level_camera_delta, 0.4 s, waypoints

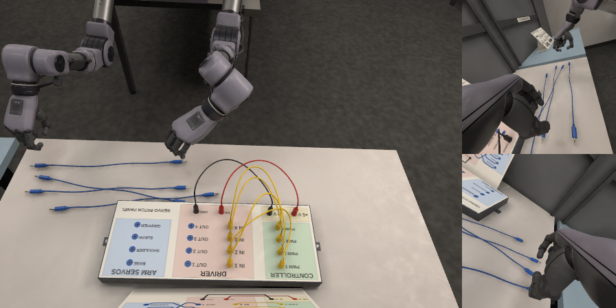R -502 705 569, 3 100 -1, -14 -1 -99, 15, tips 16 25 108, 23 66 110, 5 44 75, -11 40 66, -27 38 60. L -108 675 558, -23 97 13, 81 11 57, 32, tips 15 -24 125, 23 -70 125, 5 -70 125, -13 -70 122, -33 -71 109. Base. Camera 839, 3 79 61, 100 -4 0

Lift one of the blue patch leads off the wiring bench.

R432591522502504503497t500502500i500499500m500500500r500500500l501500500 L516558506511488497499t500500500i500500500m500500500r500500499l500500500
